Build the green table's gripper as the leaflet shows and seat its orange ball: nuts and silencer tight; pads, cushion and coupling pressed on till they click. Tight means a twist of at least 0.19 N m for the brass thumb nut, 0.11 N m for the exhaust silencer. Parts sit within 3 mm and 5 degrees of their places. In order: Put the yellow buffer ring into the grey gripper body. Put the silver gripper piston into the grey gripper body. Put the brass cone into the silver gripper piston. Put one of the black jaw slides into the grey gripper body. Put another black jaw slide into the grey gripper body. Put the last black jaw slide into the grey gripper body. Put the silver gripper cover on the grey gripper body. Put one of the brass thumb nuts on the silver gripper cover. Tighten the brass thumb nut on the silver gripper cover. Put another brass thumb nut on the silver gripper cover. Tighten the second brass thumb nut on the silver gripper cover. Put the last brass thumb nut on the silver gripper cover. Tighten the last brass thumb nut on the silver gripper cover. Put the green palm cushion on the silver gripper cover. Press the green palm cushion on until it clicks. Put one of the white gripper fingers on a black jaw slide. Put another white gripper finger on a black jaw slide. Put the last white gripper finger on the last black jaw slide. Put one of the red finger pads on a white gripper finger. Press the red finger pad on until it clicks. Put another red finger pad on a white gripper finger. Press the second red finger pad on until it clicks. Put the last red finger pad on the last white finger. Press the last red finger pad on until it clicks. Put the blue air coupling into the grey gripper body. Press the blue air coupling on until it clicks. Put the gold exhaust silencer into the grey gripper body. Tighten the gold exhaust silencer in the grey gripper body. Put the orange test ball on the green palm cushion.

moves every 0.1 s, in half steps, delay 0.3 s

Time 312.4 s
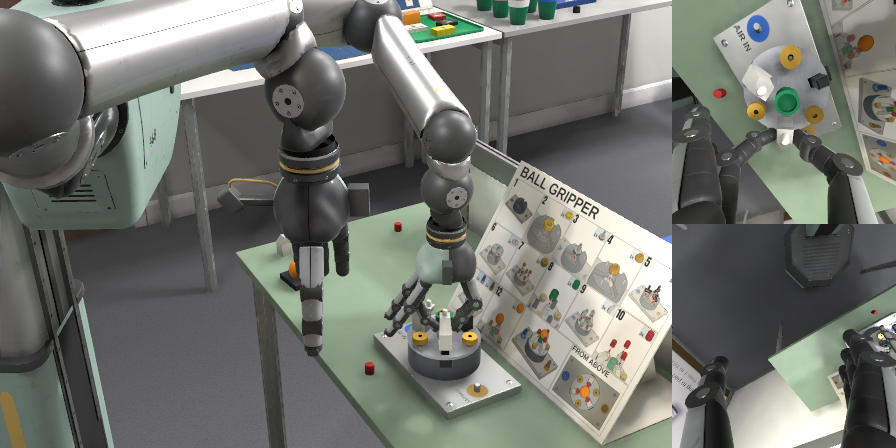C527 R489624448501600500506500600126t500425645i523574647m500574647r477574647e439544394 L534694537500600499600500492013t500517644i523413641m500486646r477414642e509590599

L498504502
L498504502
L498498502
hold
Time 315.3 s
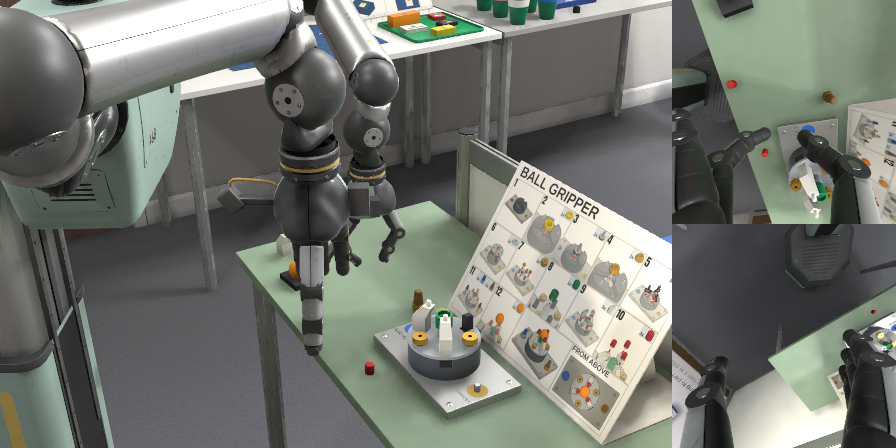C527 R489623448501600500506500600126t500425645i523574647m500574647r477574647e439543394 L505688584501600500597499523030t500525645i523399631m500477646r477402633e485585648

L435512602500478500500
L433512602502480502500r500496497
L433512602502480502500r500496496
L434512600500480500500
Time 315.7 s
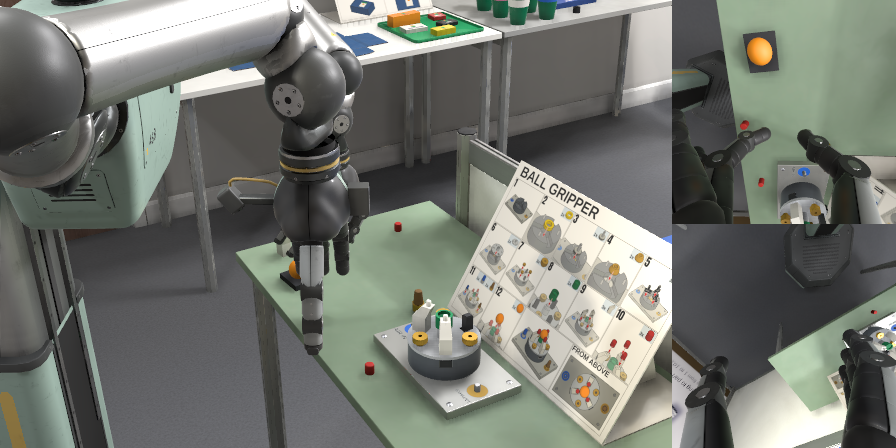C527 R489623449500600500506500600126t500425645i523574647m500574647r477574647e439544394 L490691607501600499592500540030t500525645i523397629m500477646r477403634e459586665

L435514600500484500500r500497497
L438514593500488500500e383496497
L445518583502492500500
L466526554
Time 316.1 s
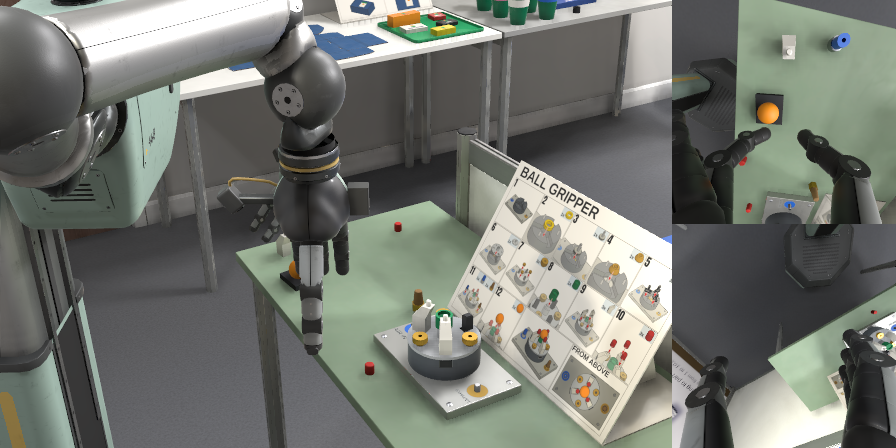C527 R488623449500600500506500600126t500425645i523574647m500574647r477574647e439544394 L476694630500600500584500554030t500525645i523397629m500477646r477400632e428586673

L481532526500498500500r500496496
L495520509
hold
hold
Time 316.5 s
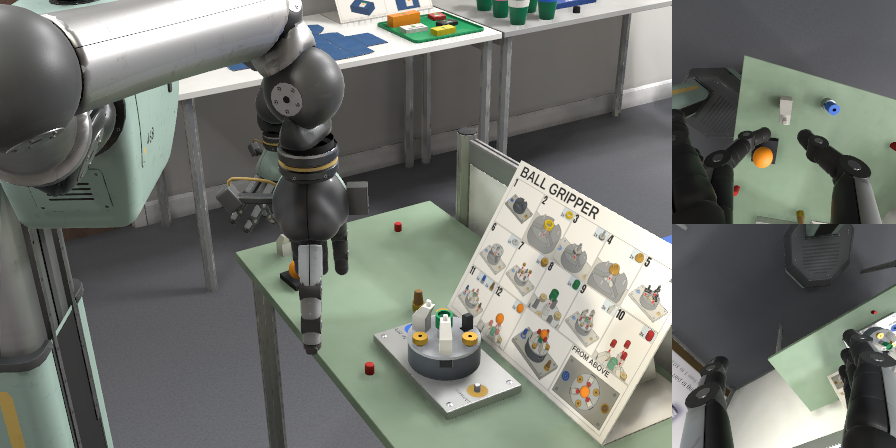C527 R488623449501600500506500600126t500425645i523574647m500574647r477574647e440543394 L464698647500600500581500559030t500525645i523397629m500477646r477400631e409585672

hold
hold
hold
L500498496
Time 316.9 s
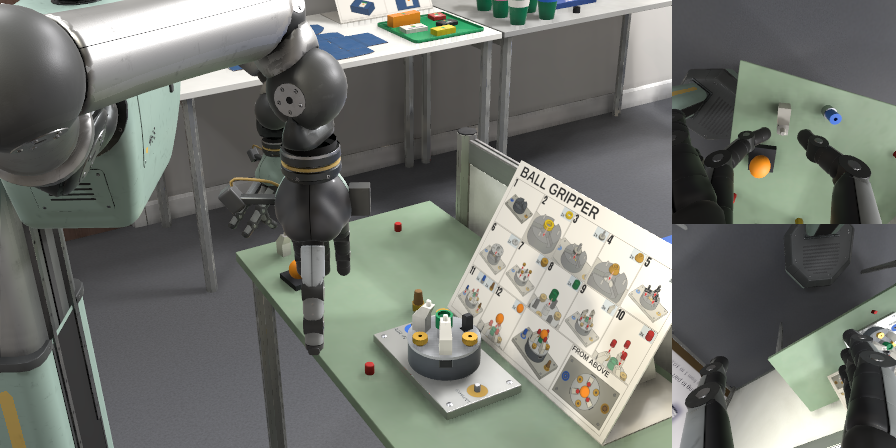C527 R489624449500600500506500600126t500425645i523574647m500574647r477574647e440543394 L464701649500600500580500560030t500525645i523397629m500477646r477400631e409584672

L499498494
hold
hold
hold
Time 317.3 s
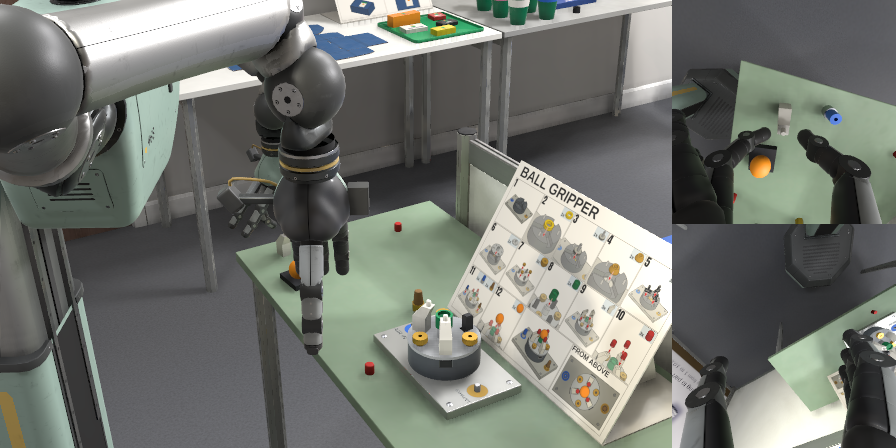C527 R489623449501600500506500600126t500425645i523574647m500574647r477574647e440543394 L464701648500600500580500560030t500525645i523397629m500477646r477400631e409584672

L496522500500504500500
L496544502500506500500
L498548502
L498540500e541500504
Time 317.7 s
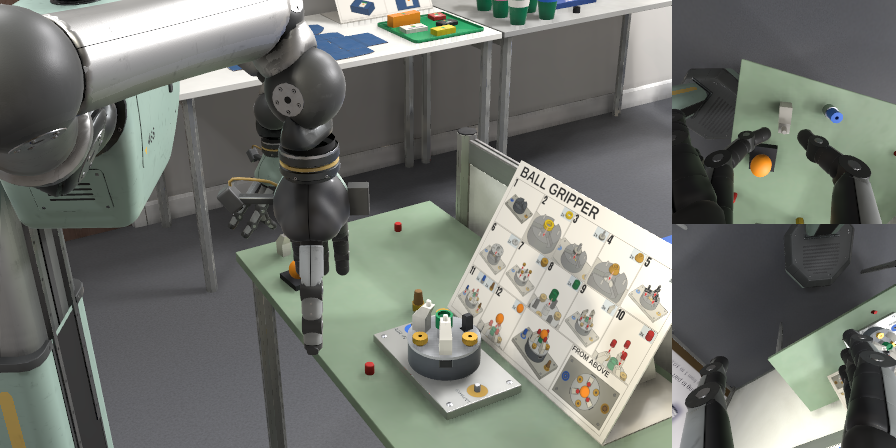C527 R488623449501600500506500600126t500425645i523574647m500574647r477574647e440543394 L464702648500600500581500559030t500525645i523397629m500477646r477400631e409584672

L496522500e524498501
L496506498e508498501
hold
L498498498
